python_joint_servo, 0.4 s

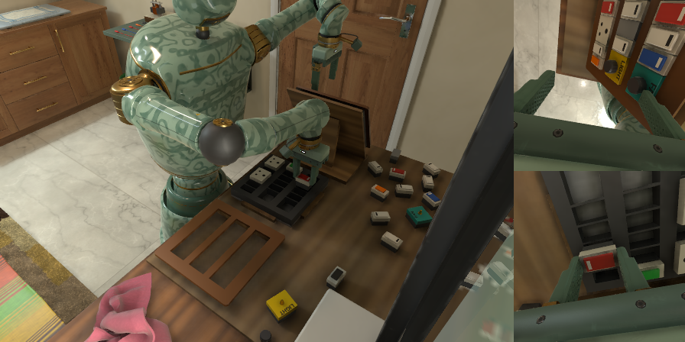R joints 108 11 -101 97 -116 94 -32, 468 11 85, 0 1 -100, -100 0 0, 45. L joints 156 69 -119 134 154 -114 99, 363 286 250, 0 0 -100, 0 -100 0, 110. Torso joints 213. Base. Camera 814 -682 740, -46 62 -64, 80 60 -1
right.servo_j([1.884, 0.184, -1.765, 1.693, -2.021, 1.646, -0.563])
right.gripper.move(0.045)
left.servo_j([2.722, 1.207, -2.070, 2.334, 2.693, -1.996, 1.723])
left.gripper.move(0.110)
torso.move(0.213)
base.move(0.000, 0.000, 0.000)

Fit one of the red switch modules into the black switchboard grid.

right.servo_j([1.870, 0.182, -1.773, 1.691, -2.031, 1.634, -0.555])
right.gripper.move(0.035)
